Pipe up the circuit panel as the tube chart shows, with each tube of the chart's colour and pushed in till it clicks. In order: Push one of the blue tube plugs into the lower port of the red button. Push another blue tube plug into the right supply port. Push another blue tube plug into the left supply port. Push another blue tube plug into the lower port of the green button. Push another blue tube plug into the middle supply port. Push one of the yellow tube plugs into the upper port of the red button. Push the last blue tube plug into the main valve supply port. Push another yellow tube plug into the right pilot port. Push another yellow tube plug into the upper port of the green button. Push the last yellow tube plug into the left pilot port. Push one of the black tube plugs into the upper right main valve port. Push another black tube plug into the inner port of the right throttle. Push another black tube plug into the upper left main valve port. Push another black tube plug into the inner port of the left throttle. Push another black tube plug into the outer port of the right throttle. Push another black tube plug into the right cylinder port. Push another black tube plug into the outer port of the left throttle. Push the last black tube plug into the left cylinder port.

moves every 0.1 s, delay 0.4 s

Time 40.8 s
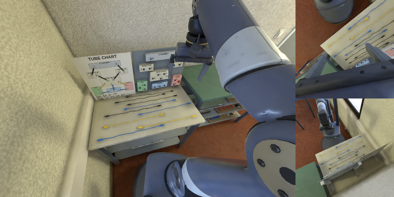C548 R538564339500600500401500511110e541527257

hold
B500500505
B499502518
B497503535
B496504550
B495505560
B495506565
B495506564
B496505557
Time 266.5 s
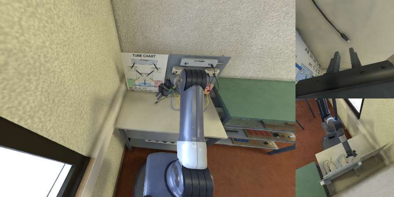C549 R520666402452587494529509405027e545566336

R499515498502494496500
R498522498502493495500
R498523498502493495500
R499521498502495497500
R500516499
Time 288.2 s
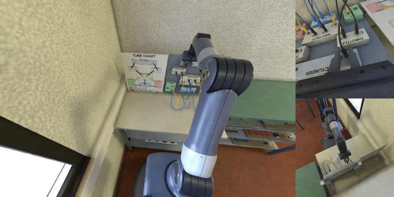C549 R571597424505586551400500509024e551542311

R497472464496500500500
R496469456492500501515
R496466454487500501500
R497465458482500501506
R497471468483500502500
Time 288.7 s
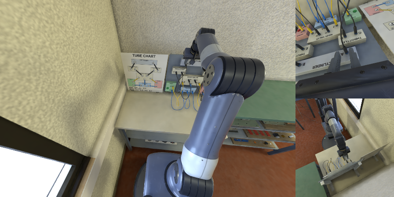C549 R570589416505586550400500509029e550539305

R498480478487500502500
R499489488
R500496495497500500500
hold
hold
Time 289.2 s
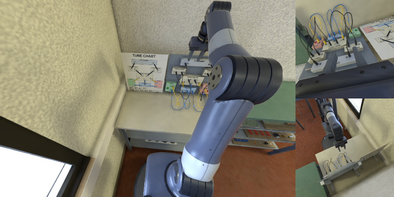C549 R568573396503596528400500509045e549535298

hold
hold
hold
hold
hold
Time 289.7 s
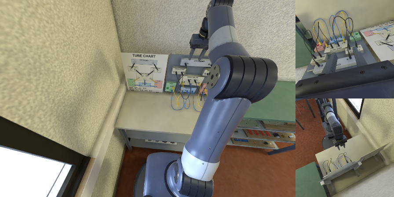C549 R568571394503597523400500509045e549536300

hold
hold
hold
hold
hold
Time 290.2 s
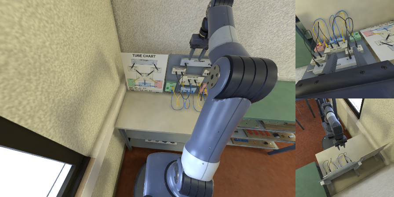C549 R568571394503597523400500509045e549536300

done
